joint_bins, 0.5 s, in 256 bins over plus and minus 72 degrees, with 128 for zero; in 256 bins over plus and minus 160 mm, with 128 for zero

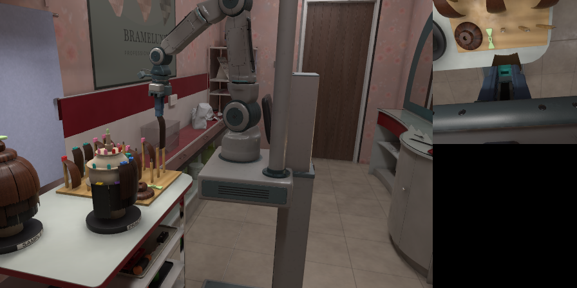R joints 19 0 7 127 0 49 -9, 406 -72 1121, 7 -1 -100, -5 -100 0, 18. Torso joints 597. Base. Camera -76 1142 1355, 19 -94 -27, -98 -20 2

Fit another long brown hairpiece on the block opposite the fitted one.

111 125 146 137 126 123 174 29 128 128 128 128
